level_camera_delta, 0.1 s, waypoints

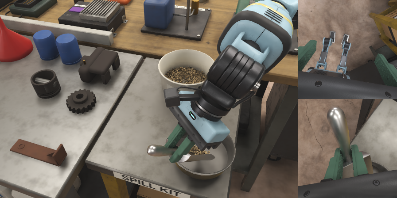R 29 457 295, -49 85 -18, -47 -8 88, 17. L 316 243 -4, 0 100 0, -43 0 90, 110. Camera 583, -3 71 70, 100 4 0

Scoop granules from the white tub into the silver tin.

R500500501500500500483 L500500499
